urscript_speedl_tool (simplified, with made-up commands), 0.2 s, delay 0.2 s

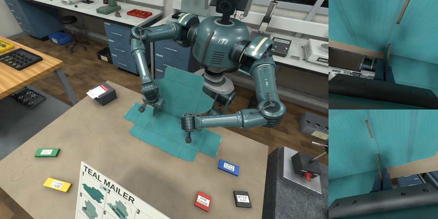R -24 673 628, 16 94 31, -89 0 45, 2. L 184 671 530, 32 73 61, -89 1 46, 2. Base. Camera 719, 2 74 68, 100 -3 0

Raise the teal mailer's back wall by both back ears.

right: speedl(in_tool([0.003, -0.002, 0.003, 0.01, -0.07, 0.01]), a=5)
right: rq_move(255)
left: speedl(in_tool([0.003, 0.000, 0.000, -0.01, -0.05, 0.00]), a=5)
left: rq_move(255)
set_base([0.000, 0.000, 0.00])
